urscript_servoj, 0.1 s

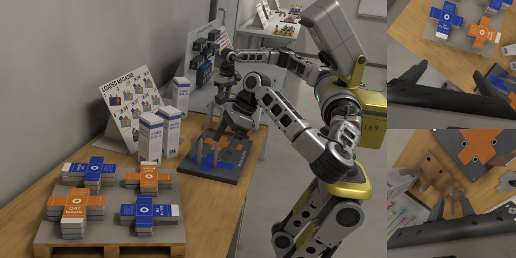R joints 100 57 -97 92 -84 91 -109, 474 -315 163, 0 0 -100, 59 80 0, 36. L joints 79 77 -51 116 -99 104 -126, 417 382 265, 35 13 -93, 34 -94 0, 110. Torso joints 430. Base. Camera 358 1423 771, 13 -91 -40, -98 -18 9
servoj([1.7507, 0.9976, -1.6949, 1.6016, -1.4686, 1.5947, -1.9068]) # right
rq_move(171) # right
servoj([1.3719, 1.3363, -0.8925, 2.0181, -1.7337, 1.8146, -2.2068]) # left
rq_move(0) # left
set_torso([0.430])
set_base([0.000, 0.000, 0.0000])

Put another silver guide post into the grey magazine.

servoj([1.7452, 0.9997, -1.6963, 1.6064, -1.4731, 1.5885, -1.9057]) # right
